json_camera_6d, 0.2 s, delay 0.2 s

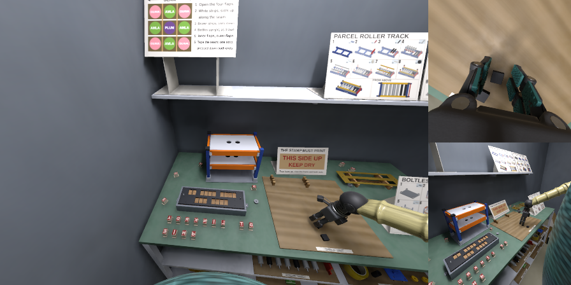R 544 399 741, -7 68 73, 94 -20 27, 44. Base. Camera 805, 0 -81 -58
{"arm": {"position": [0.544, 0.399, 0.741], "rotation": [-0.329, -0.704, 0.629, 0.942, -0.197, 0.273], "gripper": 0.044}, "base": [0.000, 0.000, 0.000]}

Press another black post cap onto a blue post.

{"arm": {"position": [0.543, 0.412, 0.749], "rotation": [-0.328, -0.706, 0.628, 0.942, -0.195, 0.273], "gripper": 0.044}, "base": [0.000, 0.000, -0.001]}
